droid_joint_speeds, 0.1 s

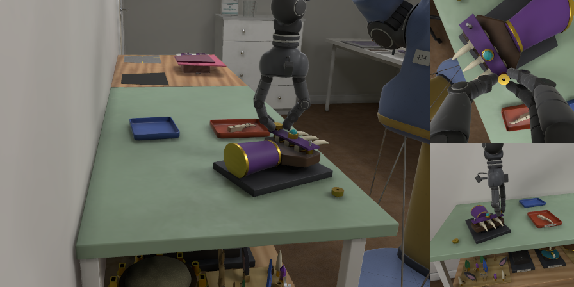R joints 139 9 -140 109 -39 34 -141, 716 -21 923, -1 0 -100, 82 -58 0, 16, tips 0 -19 177, 15 19 179, -15 19 179. Torso joints 514. Camera 1366 749 1225, -49 -80 -34, -86 51 3

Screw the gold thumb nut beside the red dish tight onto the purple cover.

[-0.13, 0.13, 0.25, -0.03, -0.34, -0.06, 1.81, 1.00, 0.000, 0.023, -0.009, 0.000, -0.014, -0.007, 0.000, -0.019, -0.007, -0.013]
